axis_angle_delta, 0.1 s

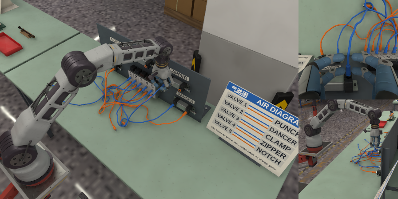R 966 -210 228, 2 0 -100, 0 100 0, 15, tips 18 -15 130, 18 16 130, -18 15 130, -18 -15 130. Base. Camera 278 -740 1089, 50 45 -74, 65 -76 -2

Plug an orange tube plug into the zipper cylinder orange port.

position: -2.5 0.0 1.7; rotation: 0.00 0.00 -1.00 3.8; gripper: 1.5; thumb: 0.0 0.0 0.0; index: 0.0 0.0 0.0; middle: 0.0 0.0 0.0; ring: 0.0 0.0 0.0
base: 0.0 0.0 0.0
